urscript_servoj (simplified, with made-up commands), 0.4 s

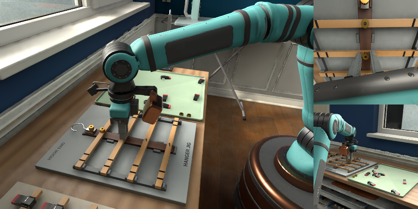R joints -20 28 76 0 76 -165, 875 298 50, 0 0 -100, 9 -100 0, 23. Base. Camera 738 764 467, 7 -83 -55, -99 -12 4
servoj([-0.3496, 0.4896, 1.3179, 0.0031, 1.3277, -2.8819])
rq_move(203)
set_base([0.000, 0.000, 0.0000])

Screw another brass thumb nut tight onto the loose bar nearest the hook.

servoj([-0.3495, 0.4898, 1.3169, 0.0027, 1.3296, -2.8825])
rq_move(234)
